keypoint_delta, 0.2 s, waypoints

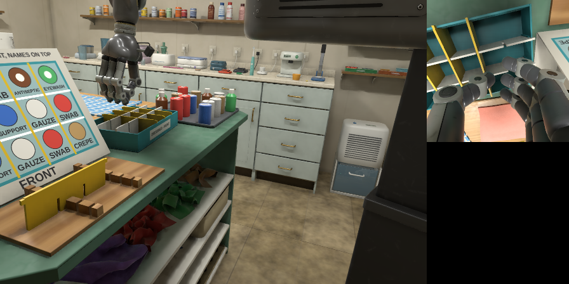R -266 176 892, -7 99 -11, -48 -13 -87, 9, tips 0 -17 176, 30 15 178, 0 15 178, -30 15 178. Base. Camera 1109, 2 33 95, 100 -5 0

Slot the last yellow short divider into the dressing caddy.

R505493455503501502490500500t500500500i500500500m500500500r500500500
